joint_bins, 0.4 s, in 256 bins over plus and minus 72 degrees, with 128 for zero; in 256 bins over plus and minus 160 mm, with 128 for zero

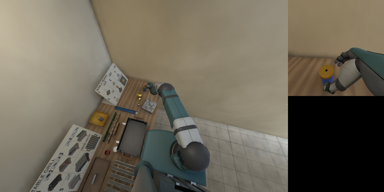R joints -25 90 62 -24 54, 697 339 93, 17 62 -77, 96 -27 0, 68, tips 15 5 124, 21 88 125, 4 88 125. Torso joints 869. Camera 6 191 1026, 51 13 -85, 26 -97 0

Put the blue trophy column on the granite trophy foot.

126 140 109 135 128 145 128 133 128 128 122 128 128 122 128 128
